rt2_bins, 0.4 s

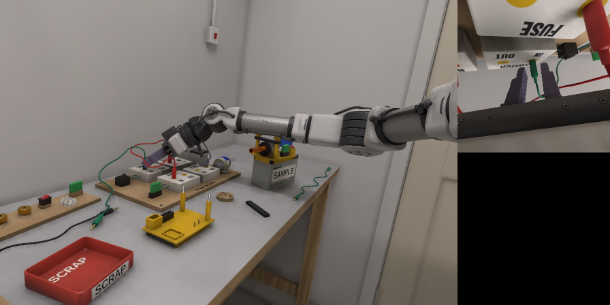R 948 -189 842, 68 39 -62, -50 87 0, 23. Base. Camera 377 411 1079, 46 -86 -23, -86 -49 10

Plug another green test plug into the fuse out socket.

0 117 122 141 128 128 128 173 128 128 128
